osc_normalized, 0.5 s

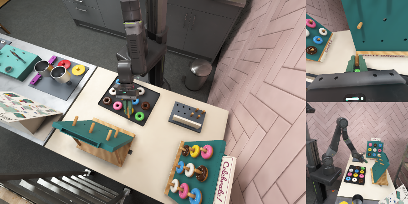R 461 277 158, 62 47 -63, 45 -87 -21, 12. Base. Camera 597 552 888, -32 -26 -91, -60 80 -1

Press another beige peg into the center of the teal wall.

[0.421, -0.310, 0.202, -0.055, -0.481, -0.269, 1.00, 0.000, 0.000, 0.000]
